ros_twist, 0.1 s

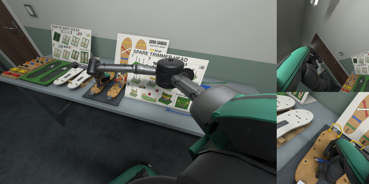R 663 -91 42, 10 15 -98, 81 -58 -1, 15, tips 17 26 107, 17 68 108, 6 44 74, -10 40 66, -21 39 60. L 476 232 585, 76 0 -66, -66 0 -76, 15, tips 17 -25 107, 17 -68 108, 7 -43 75, -10 -40 66, -21 -39 60. Base. Head -30 38. Camera 125 -44 458, 60 -40 -70, -50 -86 6

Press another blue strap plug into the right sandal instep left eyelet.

right_twist: {linear: {x: 0.009, y: -0.004, z: 0.126}, angular: {x: 0.00, y: 0.00, z: 0.00}}
right_gripper: {position: 0.015}
right_thumb: {thumb_x: 0.000, thumb_y: 0.000, thumb_z: 0.000}
right_index: {index_x: 0.000, index_y: 0.000, index_z: 0.000}
right_middle: {middle_x: 0.000, middle_y: 0.000, middle_z: 0.000}
right_ring: {ring_x: 0.000, ring_y: 0.000, ring_z: 0.000}
right_little: {little_x: 0.000, little_y: 0.000, little_z: 0.000}
left_twist: {linear: {x: 0.000, y: 0.000, z: 0.000}, angular: {x: 0.00, y: 0.00, z: 0.00}}
left_gripper: {position: 0.015}
left_thumb: {thumb_x: 0.000, thumb_y: 0.000, thumb_z: 0.000}
left_index: {index_x: 0.000, index_y: 0.000, index_z: 0.000}
left_middle: {middle_x: 0.000, middle_y: 0.000, middle_z: 0.000}
left_ring: {ring_x: 0.000, ring_y: 0.000, ring_z: 0.000}
left_little: {little_x: 0.000, little_y: 0.000, little_z: 0.000}
cmd_vel: {linear: {x: 0.000, y: 0.000}, angular: {z: 0.00}}
head: {pan: 0.00, tilt: 0.00}
